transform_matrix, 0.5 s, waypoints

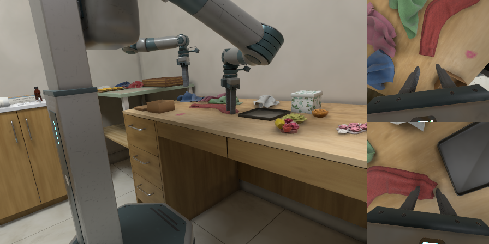R 568 -129 747, 7 10 -99, -54 -83 -12, 54. L 595 235 872, 0 0 -100, -77 -64 0, 54. Base. Camera -282 -832 962, 60 77 -23, 77 -63 -9
right matrix: 0.839 -0.540 0.068 0.568 -0.544 -0.833 0.103 -0.129 0.001 -0.124 -0.992 0.747; gripper: 0.054
left matrix: 0.644 -0.765 0.003 0.595 -0.765 -0.644 -0.001 0.235 0.003 -0.002 -1.000 0.872; gripper: 0.054
base: 0.000 0.000 0.000

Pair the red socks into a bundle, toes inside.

right matrix: 0.839 -0.541 0.064 0.571 -0.544 -0.832 0.106 -0.126 -0.004 -0.124 -0.992 0.744; gripper: 0.038
left matrix: 0.643 -0.766 0.003 0.595 -0.766 -0.643 -0.001 0.235 0.003 -0.002 -1.000 0.872
